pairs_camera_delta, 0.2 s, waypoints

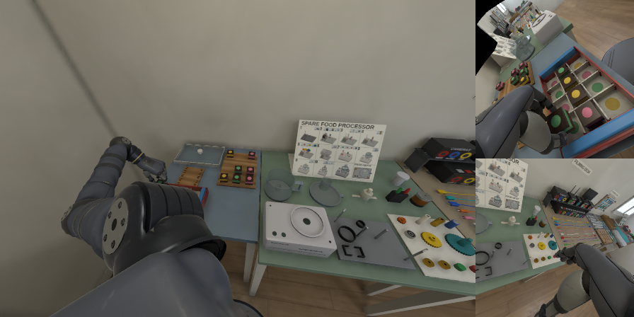R 489 179 262, 0 75 66, 81 -39 44, 96, tips 15 -12 123, 21 106 124, 4 106 125, -13 107 122, -28 104 102. L -362 113 738, 0 75 66, -99 -8 9, 22, tips 15 -21 124, 14 -71 125, 7 -43 69, -10 -41 61, -22 -40 55. Base. Head 54 41. Camera 660, 0 -75 -66

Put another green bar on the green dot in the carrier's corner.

R: position x=+0 y=+0 z=+0 thumb thumb_x=+0 thumb_y=+0 thumb_z=+0 | L: position x=+2 y=+8 z=+7 rotation rx=+0.0 ry=+0.4 rz=+0.3 grip=-14 thumb thumb_x=+0 thumb_y=-4 thumb_z=+0 index index_x=+1 index_y=+4 index_z=+0 middle middle_x=+0 middle_y=+0 middle_z=+0 ring ring_x=+0 ring_y=+0 ring_z=+0 little little_x=+1 little_y=+1 little_z=+0 | base forward=+0 left=+0 turn_left=+0.0 | head pan=-0.1 tilt=+0.0
